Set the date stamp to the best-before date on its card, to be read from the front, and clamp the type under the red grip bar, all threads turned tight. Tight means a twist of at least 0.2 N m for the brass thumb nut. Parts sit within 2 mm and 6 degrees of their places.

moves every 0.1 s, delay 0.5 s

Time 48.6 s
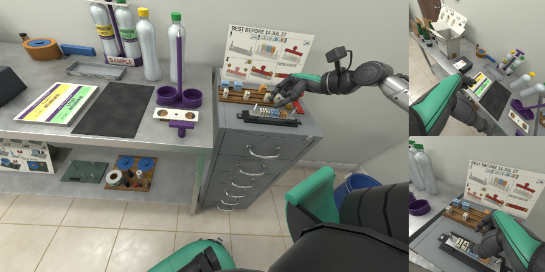C550 R571573357452587497489498599014t515526624i515568626m506543573r490540566l479539559e625542255 L413507295557568546578473444096t515512623i521394624m504394625r487393622l472396602e384524198 E469540

R536497528503484497500
R527499521502487497500
R517501514501491497500
R509502506501496497500
hold
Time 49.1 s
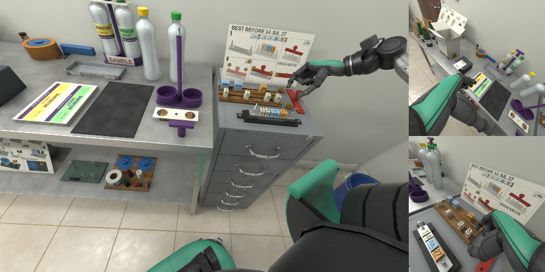C550 R592570372457589484458496591025t515519624i515575626m506544574r490540566l479539559e621539275 L413506295557568546578473444096t515512623i521394624m504394625r487393622l472396602e384524198 E469540

hold
R501500500
hold
hold
R497500501 B500499499
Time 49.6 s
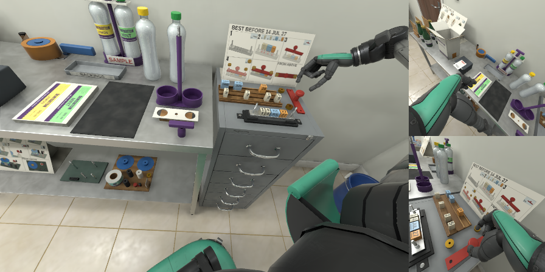C550 R604569381464591479440495580025t515519624i515575626m506544574r490540566l479539559e613531294 L413507295557568546578473444096t515512623i521394624m504394625r487393622l472396602e384524197 E469540

R494500501500499500500 B499498497
R490500503 B498496495
R486500504500499500500 B497494493
R481499505500498500500 B496492491
R477500506500498500500 B495491489
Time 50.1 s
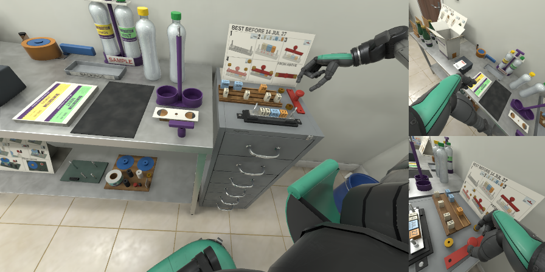C550 R604570381465592480441495580025t515519624i515575626m506544574r490540566l479539559e613531294 L413507295557568546578473444096t515512623i521394624m504394625r487393622l472396602e384524198 E469540

R473499506500497500500 B495490488
R470499506500497501500 B495488486
R467499507500497501500 B494487485
R465500507500497500500 B493486483
R463500507500497500500 B493486483
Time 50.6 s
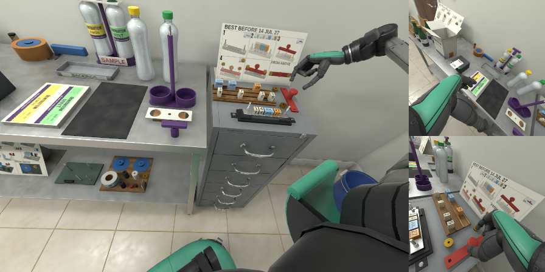C550 R599573382466592479438495579025t515519624i515575626m506544574r490540566l479539559e614535294 L415510293557568546578473444096t515512623i521394624m504394625r487393622l472396602e386528196 E469540

R462499506501497500500 B492485482
R461499506501496500500 B492485482
R461499505500496500500 B492484481
R461499506500497501500 B493485482
R462500505500497500500e490494511 B493485482
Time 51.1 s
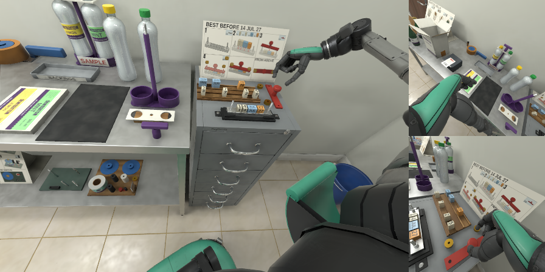C550 R581569380467591477435495576025t515519624i515575626m506544574r490540566l479539559e608530291 L412506290558568545577473443096t515512623i521394624m504394625r487393622l472396602e381524193 E469540

R464499504500497500500e490493510 B493486483
R465498503500497500500e489493510 B493487484
R469500502500497500500 B494488485
R471499502 B495489486
R475500502501498500500 B495490488
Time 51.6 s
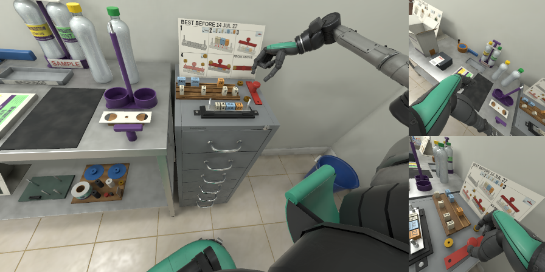C550 R564570385468591475430495572025t515519624i515575626m506544574r490540566l479539559e607529299 L416507291557568546578473444096t515512623i521394624m504394625r487393622l472396602e385524194 E469540

R479500501500498500500 B496492490
R484498500500498500500 B497493492
R488499500 B498495495
R492500500 B498497497
R496500500
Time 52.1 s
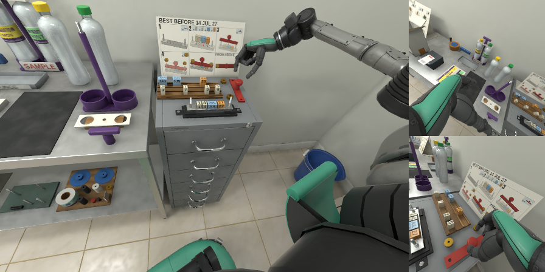C550 R540571392470592473426495567025t515519624i515575626m506544574r490540566l479539559e597527310 L411508296557568546578473444096t515512623i521394624m504394625r487393622l472396602e381525199 E469540

hold
hold
hold
R500500500
hold
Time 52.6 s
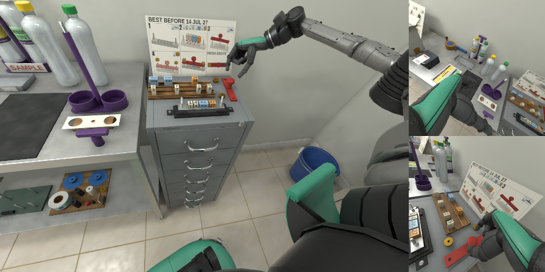C550 R533568389471591472425496565025t515519624i515575626m506544574r490540566l479539559e593524309 L410505292557568546579473445096t515512623i521394624m504394625r487393622l472396602e381523195 E469540

hold
R499506499500499500500
R499514499
R500518499
R500517499t500503500i500496500
R500514500t500505500i500494500
R500510500t500505500i500494500
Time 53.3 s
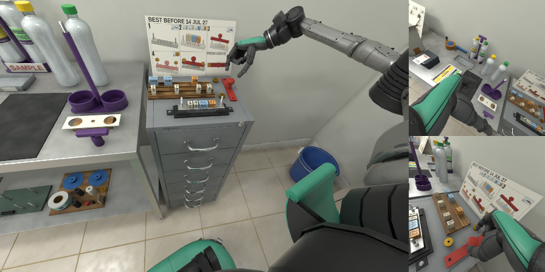C550 R533568389471592472425495565025t515519624i515575626m506544574r490540566l479539559e593524309 L409505292557568547579473445096t515512623i521394624m504394625r487393622l472396602e381523195 E469540

R500505500t500504500i500493500
Rt500504500i500493500
Rt499504500i500493500
Rt499502500i500496499
Rt500508498i501491497m500500498r500500498l500500499
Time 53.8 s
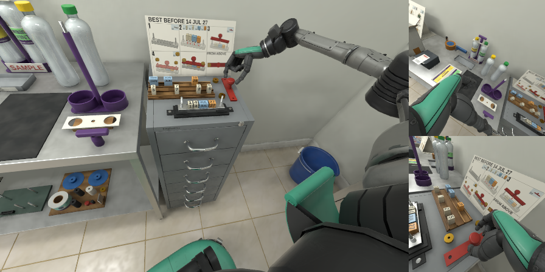C550 R533576389471591472424495565021t515521624i515572626m506544574r490540566l479539559e593526310 L409505292557568547579473445096t515512623i521394624m504394625r487393622l472396602e381523195 E469540

Rt501513496i502487495m500500497r500500497l501500497
Rt501515496i502486495m500500497
Rt501516496i502485496m500500497r500500497l501501497
Rm500500497r500500497
R500499500t501516496m500500497r500500497l500500498
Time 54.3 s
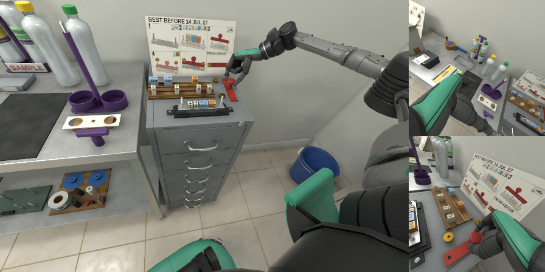C550 R533577389471591472424495565015t515524625i515565626m506544574r490540566l479539559e593526310 L409505292557568547579473445096t515512623i521394624m504394625r487393622l472396602e381523195 E469540

R500493500t501517496i502484495m500500497r500500497l500500498
R500487500i503484495m500500497l500500498
R500484499t502517496m500500497r500501497l500501498
R500485499m500500497l500501498
R500490500
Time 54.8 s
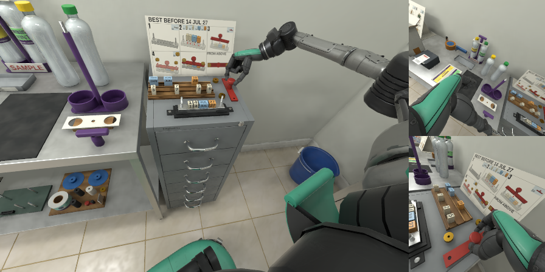C550 R533577389471591472424495565014t515525624i515564626m507544569r490540562l479540555e593526310 L409505292557568547579473445096t515512623i521394624m504394625r487393622l472396602e381523195 E469540

Rm500501498r499501498l500501499
hold
hold
R500498499499506500500m500500499r500502499
R499496497499514500500
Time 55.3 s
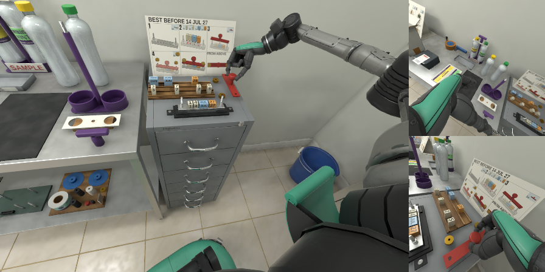C550 R533571389471592472424495565014t515525624i516564626m507544565r491541558l479541552e594525309 L409505292557568547579473445096t515512623i521394624m504394625r487393622l472396602e381523195 E469540

R496493491499523500500
R491491485499528500500
R483487477499531500500
R475485471498532501500
R469483466498532500500
R467484463499531499500
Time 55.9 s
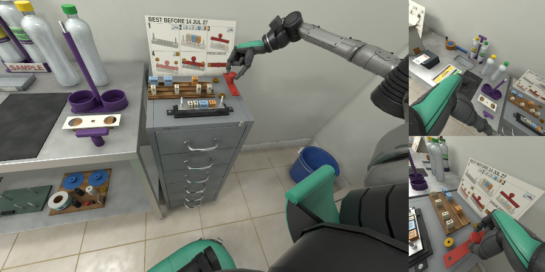C550 R532570388468591475433497574014t515525624i516564626m507545563r490543556l478542551e599526305 L409505292557568547579473445096t515512623i521394624m504394625r487393622l472396602e381523195 E469540

R467484460499532498500
R469486458499532498500
R472489459499532498500t503516496e479480523 Le499500500
R476493461500533497500e470473529
R483497469500533497500e464471530
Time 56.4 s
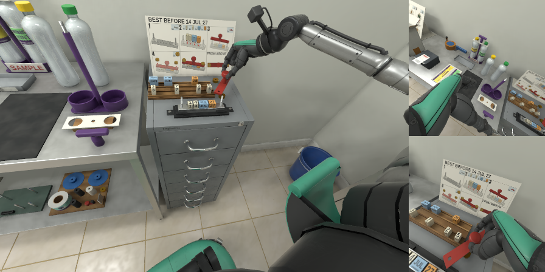C550 R523565377460591491476499597014t515525624i516564626m507545562r490543556l478542551e607528296 L409505292557568547579473445096t515512623i521394624m504394625r487393622l472396602e381523195 E469540

R487501476500531498500e459475529
R493503486500525499500e466480521
R496503493500518499500e473488515
R500502498500511499500e485493508
hold
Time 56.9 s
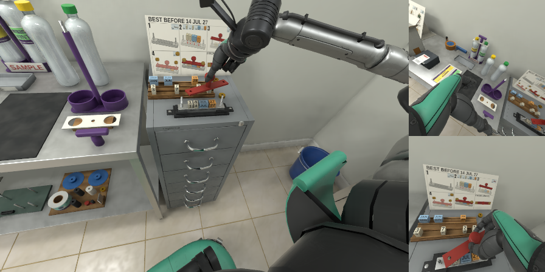C550 R508558357464592514532498595014t516525624i516564626m507545562r490543556l478542551e600521303 L409505292557568547579473445096t515512623i521394624m504394625r487393622l472396602e381522195 E469540

hold
hold
hold
R500501500499499499500
R500503500
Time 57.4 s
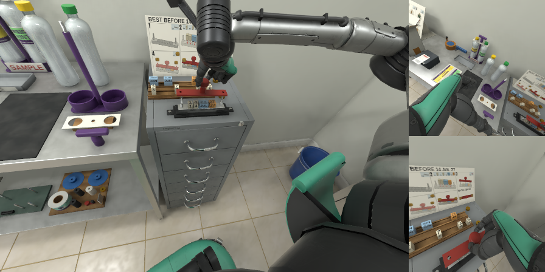C550 R505559351473592528566496575014t516525624i516564626m507545562r490543556l478542551e586513313 L409505292557568547579473445096t515512623i521394624m504394625r487393622l472396602e381522195 E469540

R500503500500498499500
R501502501500498499500
R501502501
R501504500500499499500
R500505500
